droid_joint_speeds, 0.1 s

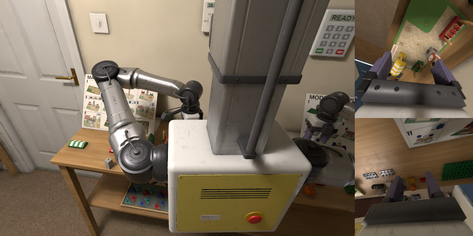R joints 98 103 -85 134 98 -101 42, 273 -468 148, 0 0 -100, -19 -98 0, 51. L joints 110 29 -87 140 -69 84 30, 273 73 187, 0 0 -100, 99 16 0, 94. Torso joints 424. Base. Camera -351 141 676, 83 -3 -56, -2 -100 1

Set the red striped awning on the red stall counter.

[0.01, 0.00, 0.02, -0.01, 0.01, -0.02, 0.00, 0.45, 0.06, 0.97, -0.14, 0.17, -0.04, 0.19, 0.24, 0.00, -0.006, 0.000, 0.000, 0.00]
